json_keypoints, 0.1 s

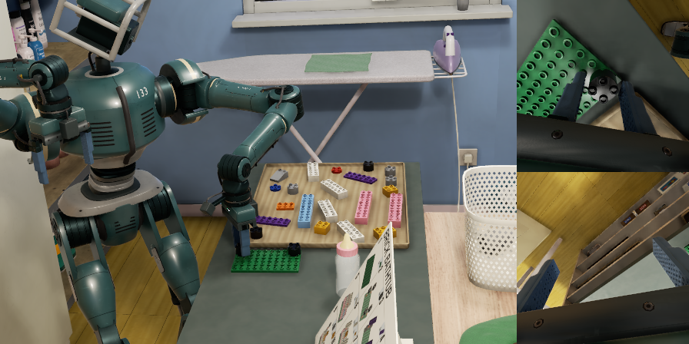R 433 -250 326, 1 0 -100, -35 94 -1, 110. L 481 123 27, 0 0 -100, -99 15 0, 40. Base. Camera 1961 -648 945, -80 45 -40, 52 85 -7
{"right": {"points": [432.2, -249.3, 445.6, 455.6, -310.7, 326.0, 410.4, -188.8, 325.3]}, "left": {"points": [481.0, 123.2, 146.6, 451.6, 127.7, 26.5, 511.1, 118.7, 26.7]}, "base": [0.0, 0.0, 0.000]}

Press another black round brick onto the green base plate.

{"right": {"points": [432.4, -249.3, 445.5, 455.8, -310.7, 325.8, 410.6, -188.8, 325.1]}, "left": {"points": [481.0, 123.3, 146.7, 449.2, 128.1, 26.6, 513.6, 118.3, 26.8]}, "base": [0.1, 0.0, 0.000]}
